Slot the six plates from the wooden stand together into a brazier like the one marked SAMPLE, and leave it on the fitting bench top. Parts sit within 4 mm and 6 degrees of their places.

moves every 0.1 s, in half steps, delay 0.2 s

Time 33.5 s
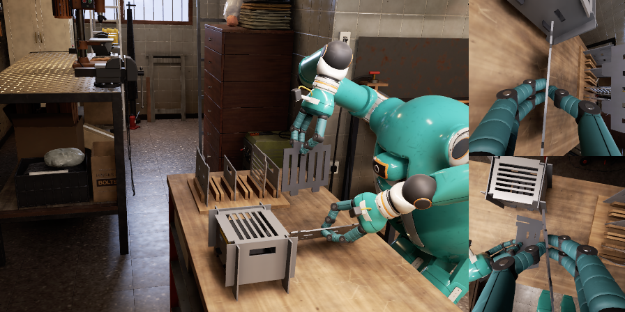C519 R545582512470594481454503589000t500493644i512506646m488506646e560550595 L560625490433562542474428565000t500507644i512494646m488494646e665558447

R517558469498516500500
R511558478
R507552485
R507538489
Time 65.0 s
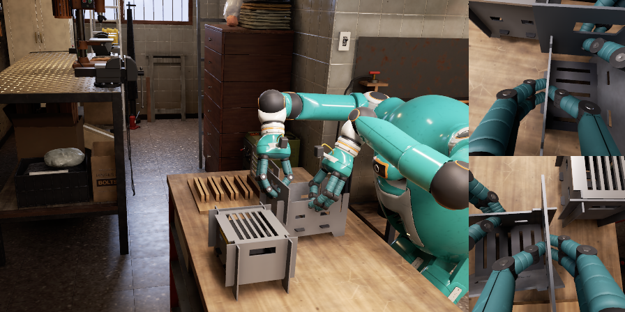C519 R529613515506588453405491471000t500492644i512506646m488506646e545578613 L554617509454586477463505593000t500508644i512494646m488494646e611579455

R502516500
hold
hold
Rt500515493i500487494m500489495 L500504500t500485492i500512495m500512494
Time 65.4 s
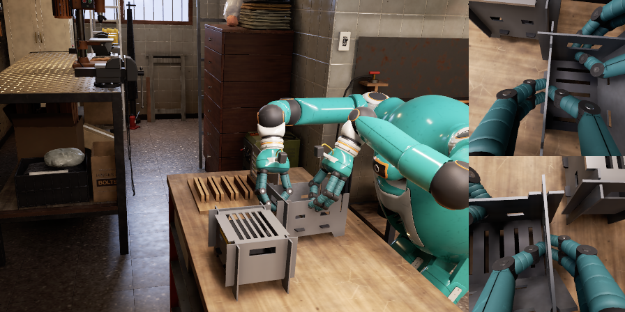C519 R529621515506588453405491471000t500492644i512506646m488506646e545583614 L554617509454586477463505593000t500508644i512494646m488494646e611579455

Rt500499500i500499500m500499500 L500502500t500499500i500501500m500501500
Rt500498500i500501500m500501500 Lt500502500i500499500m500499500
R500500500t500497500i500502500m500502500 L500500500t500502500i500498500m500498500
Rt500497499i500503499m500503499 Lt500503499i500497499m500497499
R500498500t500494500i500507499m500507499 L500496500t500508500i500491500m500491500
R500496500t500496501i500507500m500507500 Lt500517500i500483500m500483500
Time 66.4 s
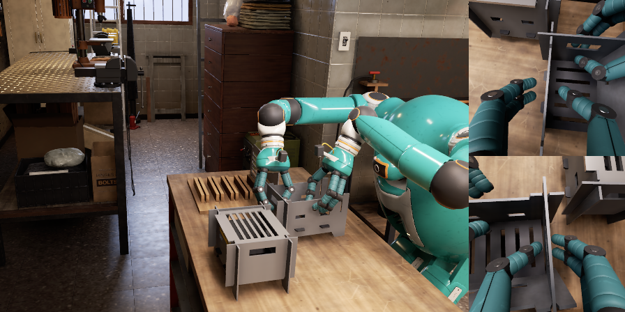C519 R530620515506588453405491471013t500484645i512515646m488515646e545582614 L554616509454586477464505593041t500530645i512473647m488472647e611579455

R489442532 L517446479518500504500t500516500
R490446545 L519460463525500508500
R492448560500502500500 L519474453531500509500i500497499
R495458583 L520480449534500512500
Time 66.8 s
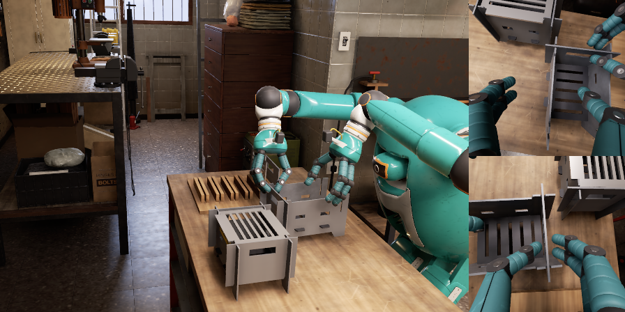C519 R527609522506588452405491471014t500484645i512515647m488515646e544577618 L557605506452587484463497593096t500558646i512444647m488444647e617570452

R500466600502504500500 L520480449534500512500
R500472607502504500500 L520480449534500512500
R501474605500504500500 L519480451534500512500
R501480603500504498500 L519480453534502512500
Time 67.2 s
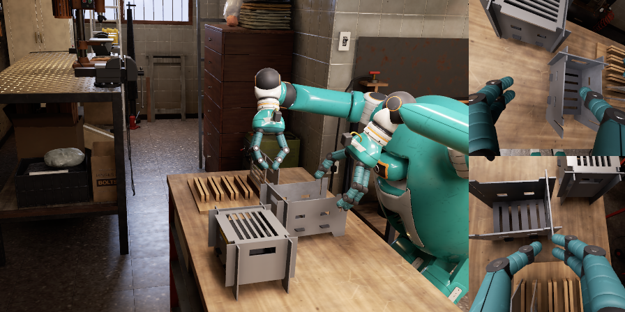C519 R527600540504588453404490474014t500484645i512515647m488515647e542573634 L561600495445584505464471589099t500559646i512442647m488443647e645566444

R501486603502504498500 L517480455532502511500
R500494598502504498500e523492587 L510482463524500510500
R501498597502504500500 L506488473517500506500
R499504594 L503494486510500502500
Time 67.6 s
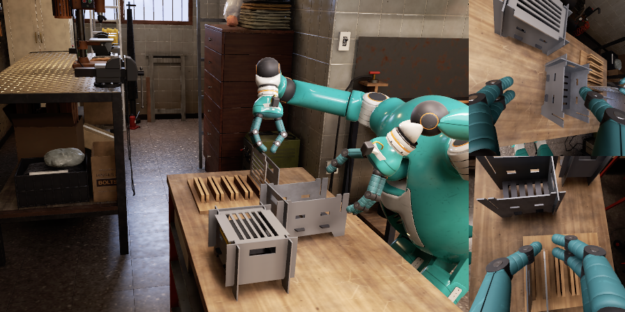C519 R527596563502588453403490477014t500484645i512515647m488515647e544572655 L565596486439575524468448579099t500559646i512442646m488443647e671554450

R499506592500502500500
R500508590500504498500
R501508586502504498500
R502506570
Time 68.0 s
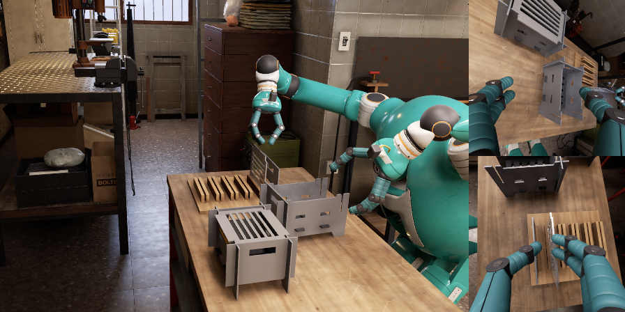C519 R527597583501588453403490479014t500484645i512515647m488515647e551572673 L565595483437572529469443576099t500559646i512442646m488443647e676552452

R501504549500502500500
R499504524
hold
R500500500
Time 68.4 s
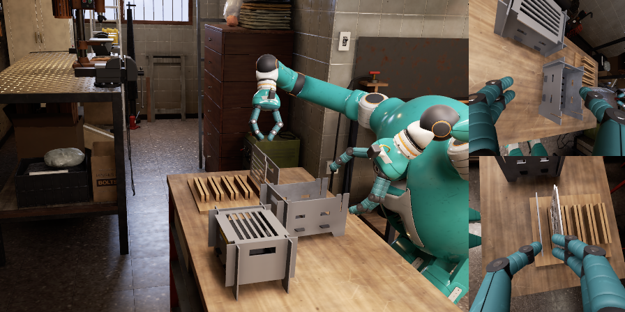C519 R527598596500588453402490482014t500484645i512515647m488515647e559572685 L565595483437572529469443576099t500559646i512442646m488443647e676552452

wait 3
L500502498
hold
L500500498
hold
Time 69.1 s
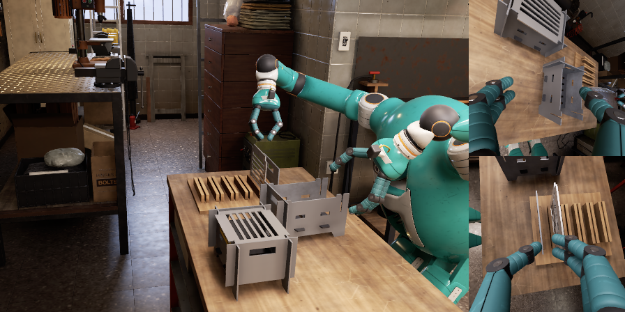C519 R527598597500588453402490482014t500484645i512515647m488515647e560572686 L565595483437573529469443576099t500559646i512442646m488443647e676552452

hold
R504516493499502506500
R510530484498504510500
R513540480499504512500
R512542482497504514500e508506510
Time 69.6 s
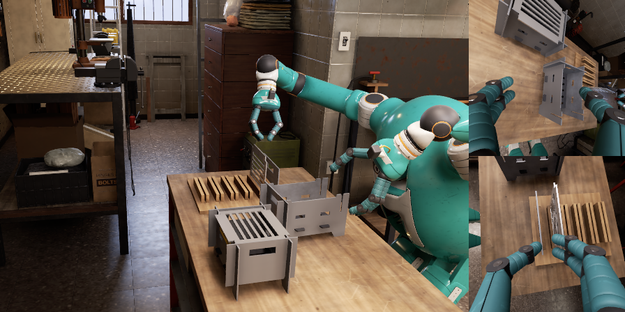C519 R527599596498588453402488482014t500484645i512515647m488515647e560572687 L565595483437573529469443576099t500559646i512442646m488443647e676552452

R511544480497504512500e506506510
R511542480498504508500
R509542477499502504500
R507546477
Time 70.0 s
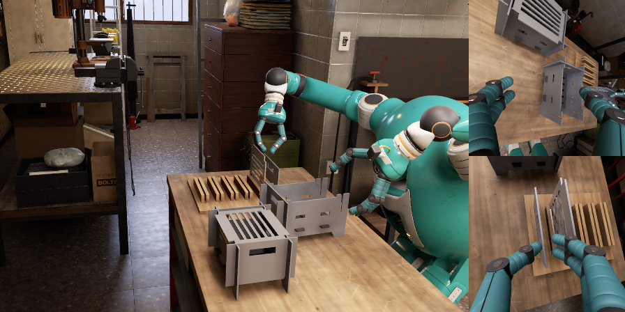C519 R529608592489587452403479486014t500484645i512515647m488515647e561574688 L565595483437573529469443576099t500559646i512442646m488443647e676552452

R505546477
R505544479
R506538481
R506532485
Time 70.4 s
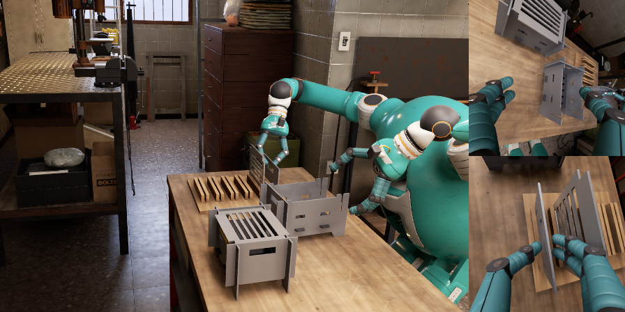C519 R531618587487587452403478487014t500484645i512515647m488515647e559578686 L565595483437573528469443576099t500559646i512442646m488443647e676552452

R504518493
R500506498
hold
hold
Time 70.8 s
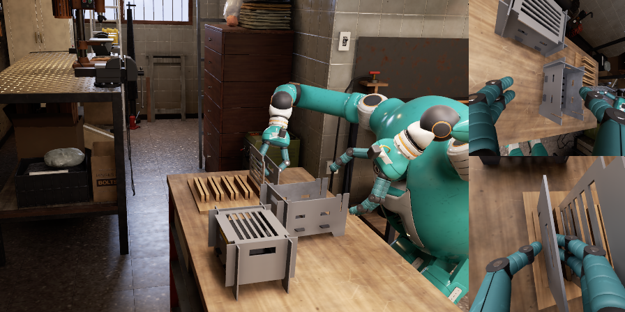C519 R532624584487587452403478486014t500484645i512515647m488515647e557581684 L565595483437573529469443576099t500559646i512442646m488443647e676552452

Rt500504500i500495500m500495500
hold
Rt500504500i500495500m500495500
Rt500504500i500494500m500495500
Rt500504500i500494500m500495500
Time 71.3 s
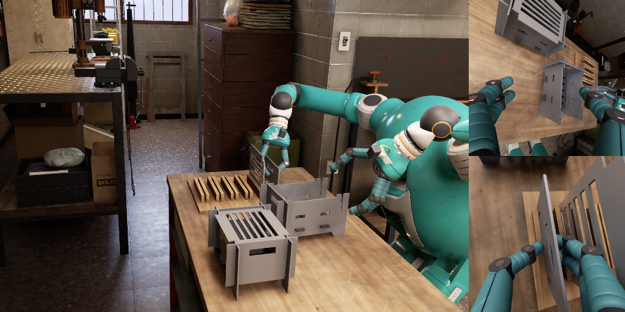C519 R532625584487586452403478487007t500487645i512512647m488511647e557581684 L565595483437573529469443576099t500559646i512442646m488443647e676552452

Rt500504500i500494500m500495500
Rt500504498i500496498m500496498
Rt500516491i500487493m500488493
Rt500526483i500479487m500480488
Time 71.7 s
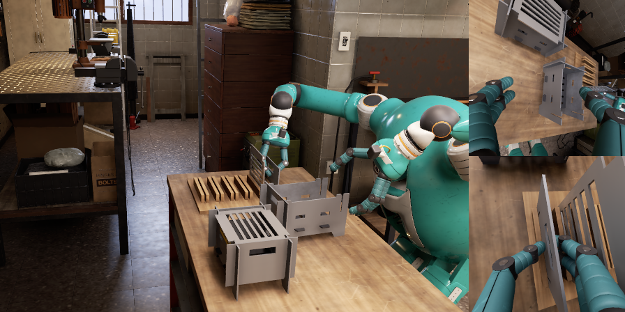C519 R532624584487586452403478487000t500490646i512507648m488507647e557581684 L565595483437573529469443576099t500559646i512442646m488443647e676552452

Rt500529481i500477486m500478487
Rm500478488
Ri500478487
hold
R498496500
hold
R500496498
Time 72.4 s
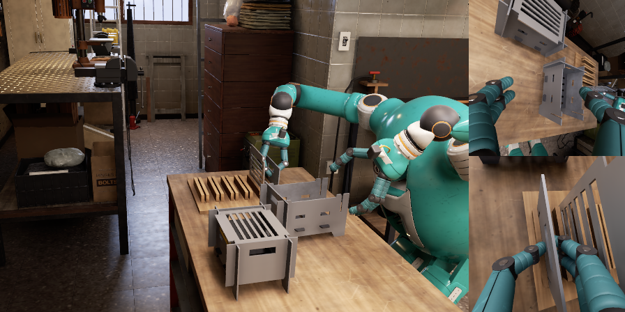C519 R532625584487587452403478486000t500492644i512506646m488506646e557581684 L565595483437573529469443576099t500559646i512442646m488443647e676552452

hold
hold
R500480500
R502460500
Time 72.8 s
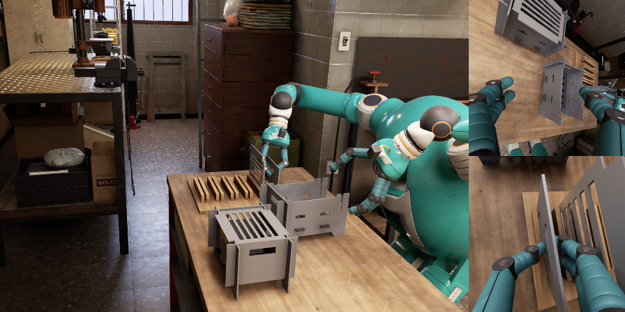C519 R532624583487587452403478487000t500492644i512506646m488506646e557581684 L565595483437573529469443576099t500559646i512442646m488443647e676552452

R503446497
R507438489500498498500
R512428474501496494500e482470469
R518420457502494490500
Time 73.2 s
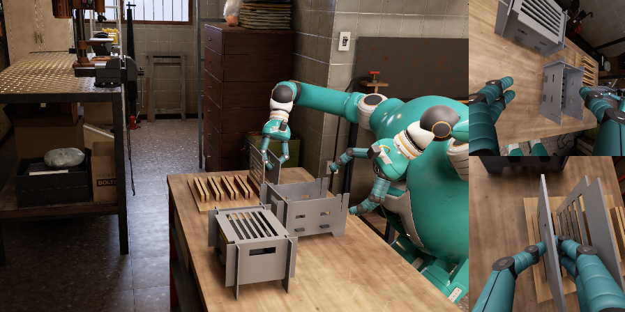C519 R532617583487586451403478487000t500492644i512506646m488506646e557579683 L565595483437573529469443576099t500559646i512442646m488443647e676552452

R524420448503492488500
R531424444503492486500
R542436440502494490500
R554452434502492492500
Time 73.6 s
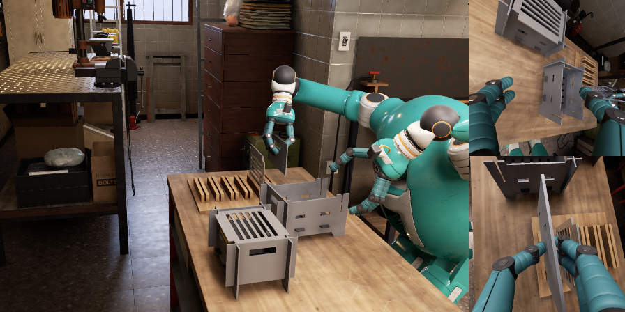C519 R536602575494588452403484482000t500492644i512506646m488506646e551573673 L565595483437573529468443576099t500559646i512442646m488443647e676552452

R565470433501492494500
R569484432501494496500e485480433
R567492429498494498500e488480434
R562496428498494498500
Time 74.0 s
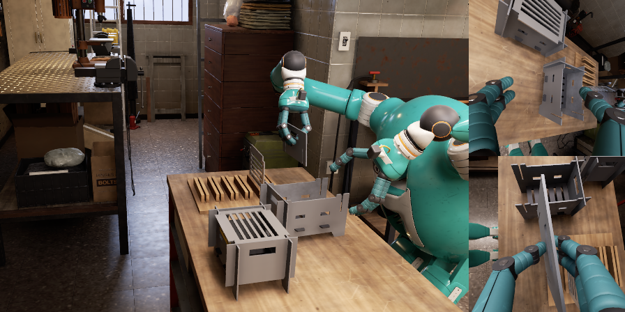C519 R547591562503589454403491476000t500492644i512506646m488506646e546568658 L565595483437573528468443576099t500559646i512442646m488443647e676552452

R552500424
R540504423500496498500
R532510423
R523512427498498500500
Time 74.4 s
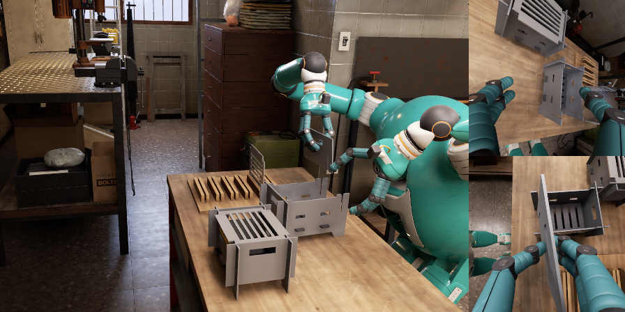C519 R561590546506589454404492473000t500492644i512506646m488506646e544564642 L565595483437573528469443576099t500559646i512442646m488443647e676552452

R515510442498498500500
R511506459
R507502479
hold
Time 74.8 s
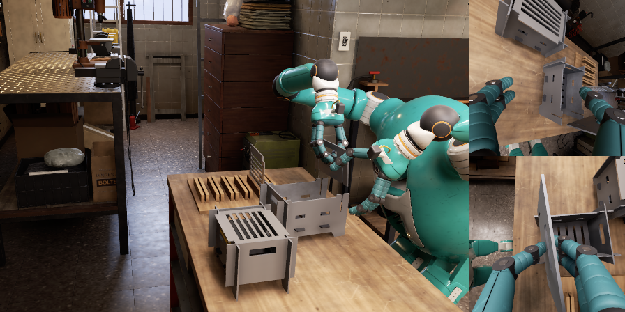C519 R566593531508589455405493471000t500492644i512506646m488506646e544564626 L565595483437573528468443576099t500559646i512442646m488443647e676552452

hold
hold
hold
hold
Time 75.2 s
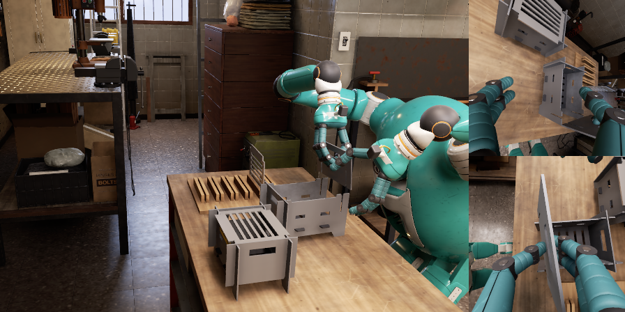C519 R567593528508589454405493471000t500492644i512506646m488506646e544564624 L565595483437573529469443576099t500559646i512442646m488443647e676552452

R500500502
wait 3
R504502501498506508500
R506506501497510514500
R506506499496510516500
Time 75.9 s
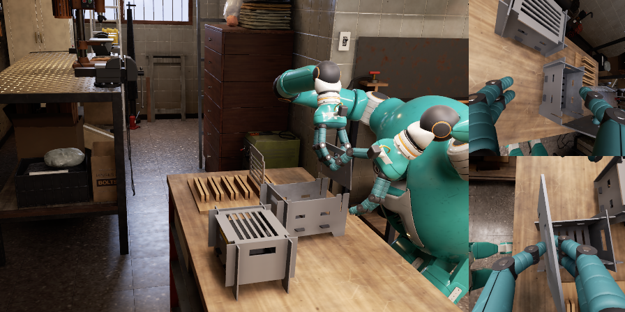C519 R567594528508589454405493471000t500492644i512506646m488506646e544564624 L565595483437573529469443576099t500559646i512442646m488443647e676552452

R504504501497508512500
R502506500499506506500
R500512500
R500520500e500502502
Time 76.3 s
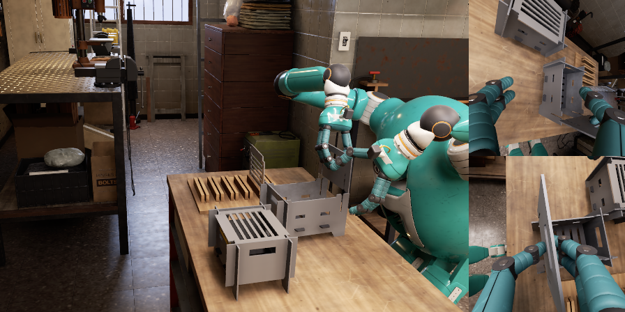C519 R568595528496588452404483477000t500492644i512506646m488506646e545562624 L565595483437573529469443576099t500559646i512442646m488443647e676552452

R500528502
R500534502
R502542500
R502542500
